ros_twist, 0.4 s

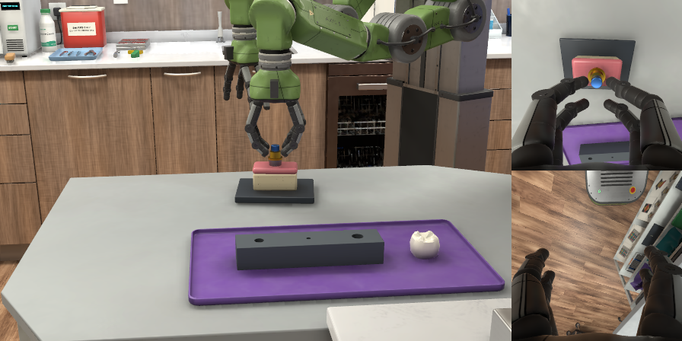R 357 -153 108, 0 0 -100, 0 100 0, 126, tips 18 -74 147, 18 74 147, -18 74 147, -18 -74 147. L 491 238 104, 0 0 -100, -86 51 0, 23, tips 19 20 146, 18 -19 147, -18 -19 146, -18 19 146. Base. Camera 1073 1292 449, -43 -85 -31, -89 46 -1

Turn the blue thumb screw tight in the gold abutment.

right_twist: {linear: {x: 0.000, y: 0.000, z: 0.000}, angular: {x: 0.00, y: 0.00, z: 0.00}}
right_gripper: {position: 0.126}
right_thumb: {thumb_x: 0.000, thumb_y: 0.000, thumb_z: 0.000}
right_index: {index_x: 0.000, index_y: 0.000, index_z: 0.000}
right_middle: {middle_x: 0.000, middle_y: 0.000, middle_z: 0.000}
right_ring: {ring_x: 0.000, ring_y: 0.000, ring_z: 0.000}
left_twist: {linear: {x: -0.035, y: 0.000, z: -0.001}, angular: {x: 0.02, y: 0.02, z: 2.07}}
left_gripper: {position: 0.023}
left_thumb: {thumb_x: 0.000, thumb_y: 0.000, thumb_z: 0.000}
left_index: {index_x: 0.000, index_y: 0.000, index_z: 0.000}
left_middle: {middle_x: 0.000, middle_y: 0.000, middle_z: 0.000}
left_ring: {ring_x: 0.000, ring_y: 0.000, ring_z: 0.000}
cmd_vel: {linear: {x: 0.000, y: 0.000}, angular: {z: 0.000}}
